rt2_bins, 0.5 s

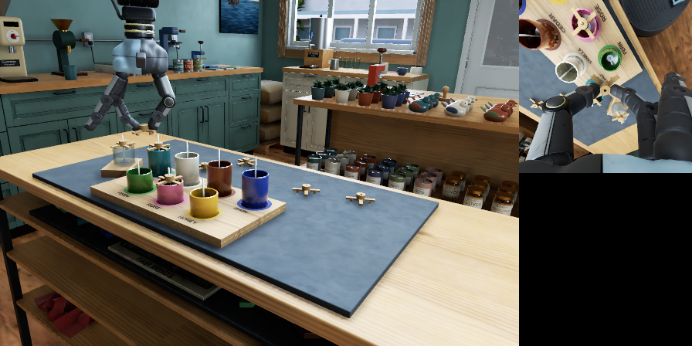R 557 75 182, -2 2 -100, -75 66 2, 16, tips 0 -21 176, 30 106 172, 0 18 178, -30 105 172. Camera -6 -642 365, 77 54 -32, 58 -81 3

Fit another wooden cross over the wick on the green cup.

0 114 124 107 127 128 116 254 128 128 128 128 128 128 128 128 128 128 128 128
